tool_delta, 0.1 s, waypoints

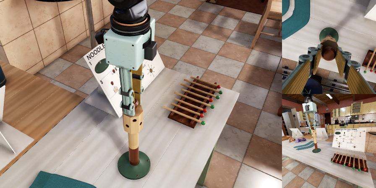R -24 540 557, 0 100 0, 37 0 93, 38. Camera 856, 0 67 74, 100 0 0

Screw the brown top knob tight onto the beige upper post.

R500500499500500499508
